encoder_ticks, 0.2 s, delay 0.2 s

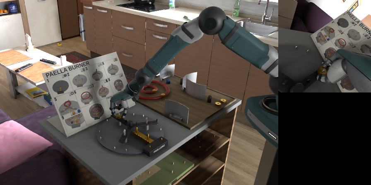R joints 33 50 92 1 0, 610 -338 64, 0 0 -100, 84 -54 0, 13, tips 15 28 124, 15 67 125, 7 44 70. Torso joints 653. Base. Camera 778 742 751, -21 -86 -46, -97 23 1
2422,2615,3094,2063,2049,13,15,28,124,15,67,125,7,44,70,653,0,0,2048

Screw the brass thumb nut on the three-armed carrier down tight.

2422,2614,3094,2064,2049,18,4,26,124,25,69,125,7,44,69,653,0,0,2048
